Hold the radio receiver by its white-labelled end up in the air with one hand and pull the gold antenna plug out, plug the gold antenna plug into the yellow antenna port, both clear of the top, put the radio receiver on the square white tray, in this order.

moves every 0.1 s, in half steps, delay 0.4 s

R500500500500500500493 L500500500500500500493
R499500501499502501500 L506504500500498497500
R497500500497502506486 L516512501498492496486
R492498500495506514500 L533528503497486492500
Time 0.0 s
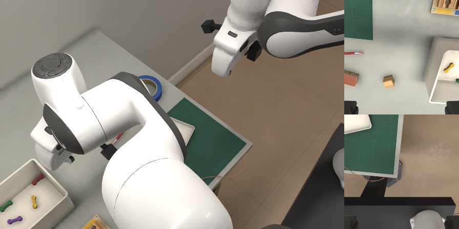C557 R544683407500600500560500580080e653602366 L451693352500600500440500420080e519611257

R487496499492508520490 L553542505498478485478
R483496498490510526500 L564552504498472482500
R480496498487512529493 L568556502498470482493
R480496498487514532500 L571556502496470480500
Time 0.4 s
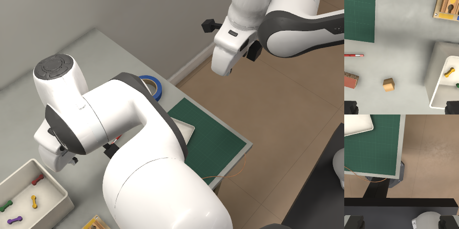C557 R544683407497600499561503579066e654602366 L453695352502600499444501417077e519611258

R480496498487514532493 L568556502496470480493
R482494499487512532500 L568556502496470480500
R479494500487512532493 L568556505498470479500
R479494500487514532500 L568556505498470479500
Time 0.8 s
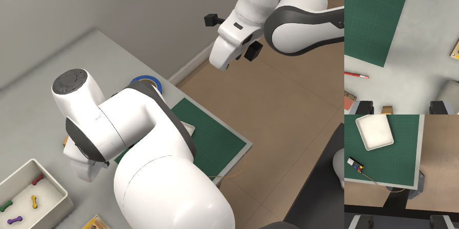C557 R540682407477597491565522573051e657602366 L468707353516599499463505407051e519611259

R480496498487514532492 L567556504496472480500
R482494499487514532500 L570556504496472480500
R480494501489514530493 L570556504498470479500
R482496499490512529500 L565554503499470480500
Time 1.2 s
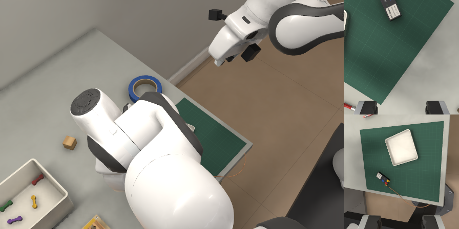C557 R535681407453587486564545563037e661603367 L483719354531595502487506401044e519612261

R483496501489512527500 L562552503498472482500
R487498502490510520500 L551542503498478485500
R492498500494506513500 L536528503498484490500
L518514501500492494500
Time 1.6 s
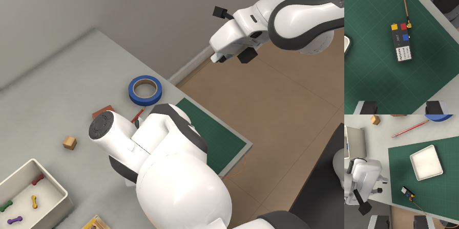C557 R531679407432572485557564551022e663603371 L498732354544589508511504401044e519614265

R499500499 L507504501
R499500499500500500500 L500500500500500500500
L500500500
hold
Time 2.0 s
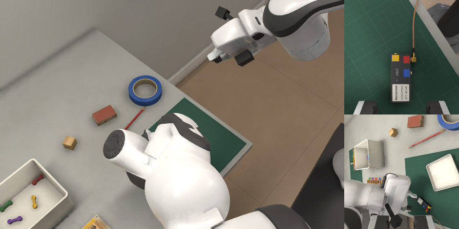C557 R528679407422561485550575544022e662603376 L508740355550585514527500404044e518616268

L501508501
L501520501
L504532504
L504540504
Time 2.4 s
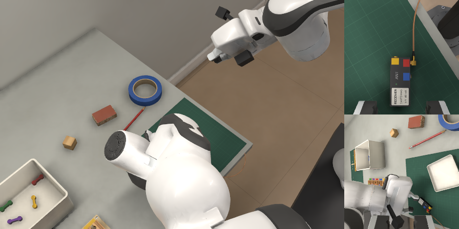C557 R528679407422560485550575544022e662603377 L508740355551585514527500404044e518617268

L504536501
L500524500
L500510500
hold
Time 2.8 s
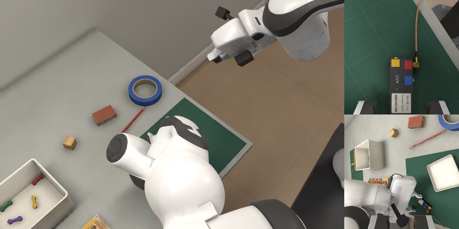C557 R528679407422561485550575544022e662603377 L509745356551585514527500404044e517618271

hold
L500500500500500500460
L500500500500500500460
L500500500500500500460
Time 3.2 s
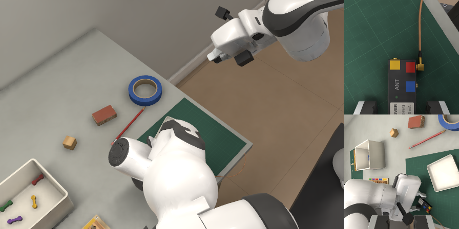C557 R528679407422561485550575544022e662603377 L509750356551585514527500404044e515621274

hold
L500500500500500500474
hold
hold
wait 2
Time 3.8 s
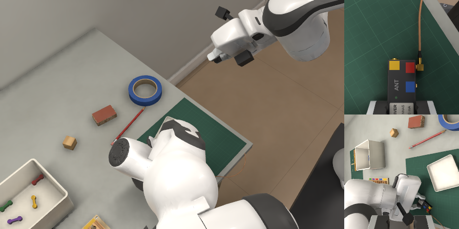C557 R528679407422561485550575544022e662603377 L509750356551585514527500404024e515621274

hold
R497502500 L500488500
R496504499 L500472500
R493506499 L499452504501496499500
R489508498 L498442509500492494500
R484512496 L492444520501486490500
R481514497 L490454529502478483500
R477518495 L490464534503474479500
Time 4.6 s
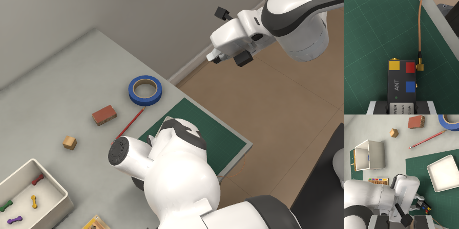C557 R528679407422561485550575544022e661603377 L509747356551585514527500404024e516620272

R473520494 L488468537505470480500
R473522494 L489470539503470479500
R473522494 L489468539505470477500
R473520494 L489468539505470477500
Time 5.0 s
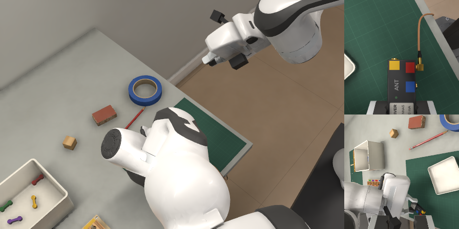C557 R525682406422561485550575544022e656602377 L508735360555581521538498407024e518616268

R474518496 L489468539505468480500
R476518497 L488468540505468480500
R477518495 L486468539505470480500
R478518494 L486468539503470479500
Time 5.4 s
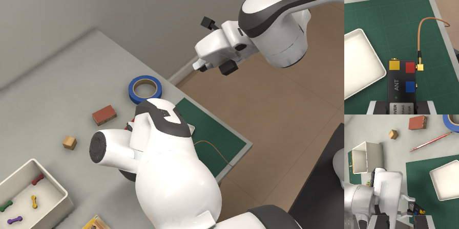C557 R519686405422561485550575544022e647602377 L506728368561571536557492418024e516617268

R480518495 L489468539505470477500
R479516497 L488468537506470478500
R479516497 L485468538505468480500
R481514497 L488468537505470480500
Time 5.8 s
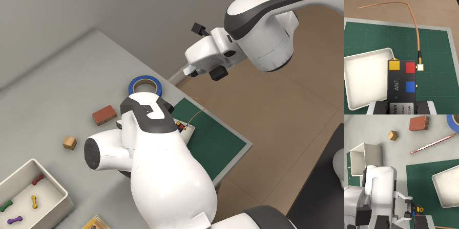C557 R513690404422561485550575544022e639603377 L503721377560560553573484434024e515617268

R484512496 L489468539505470480500
R489510498 L486470536505470480500
R491506498 L489472533503472481500
R493504499 L491480524502480486500
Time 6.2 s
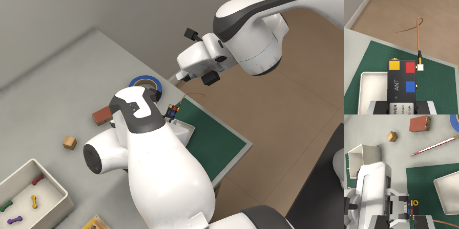C557 R508694403422561485550575544022e633604376 L500714385555549568583472453024e514618268

L495486517502488491500
R500502500 L496494507501494496500
hold
L500500500
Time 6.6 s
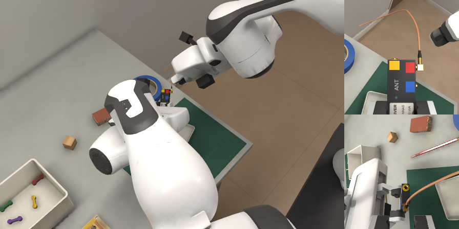C557 R505696402422561485550575544022e629604376 L498707393545539580587460471024e514618269

hold
hold
hold
hold
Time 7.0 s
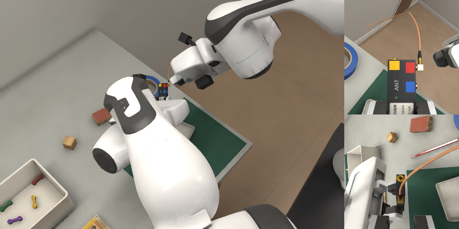C557 R505697402422561485550575544022e628605376 L497706396542537583587456476024e514618269

hold
hold
hold
hold
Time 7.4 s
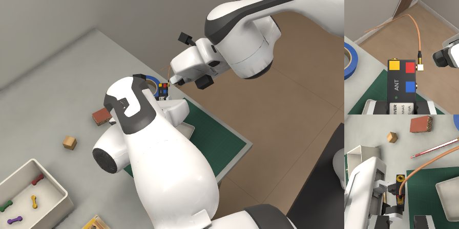C557 R505697402422561485550575544022e628605376 L497706396542537583587456476024e514618269

hold
hold
R493502499
R489506498
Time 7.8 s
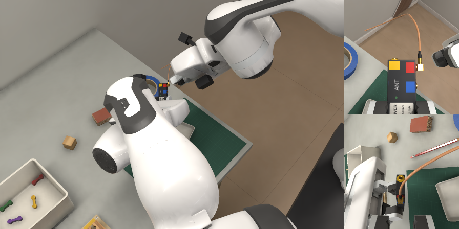C557 R505697402422561485550575544022e628605376 L497706396542537583587456475024e514618269

R484512496500500503500
R481512497
R484510496
R491506498
R497502500
hold
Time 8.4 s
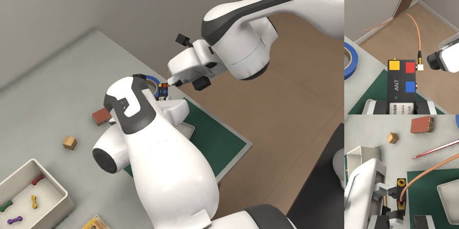C557 R503698402421560485549575544022e626605375 L497706396542537583587456475024e514618269

R500502500
R500500500500500500478
R500500500
hold
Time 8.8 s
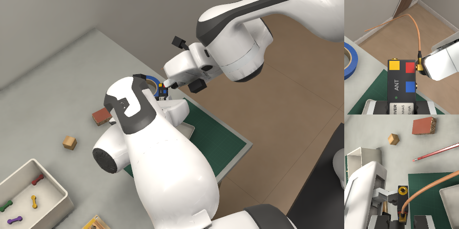C557 R501700402421560485549576544022e623606375 L497706396542537583587456476024e514618269

hold
hold
hold
hold
hold
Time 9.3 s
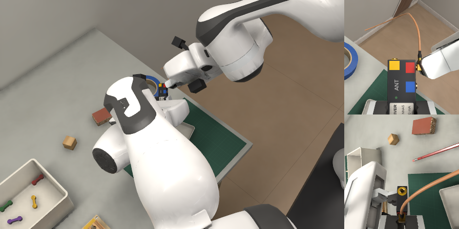C557 R501700402421560485549575544005e623606375 L497706396542537583587456475024e514618269

hold
hold
hold
hold
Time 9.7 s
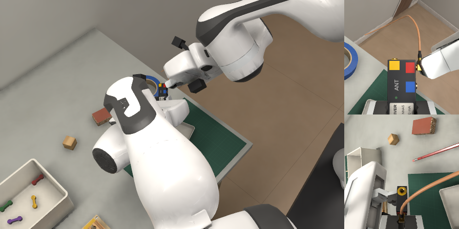C557 R501700402421560485549575544005e623606375 L497706396542537583587456475024e514618269

hold
hold
hold
hold
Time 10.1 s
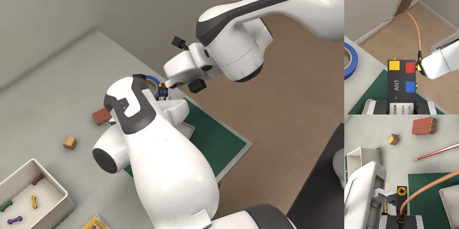C557 R501700402421560485549575544005e623606375 L497706396542537583587456475024e514618269

hold
R503498500
R507498498
R511496497
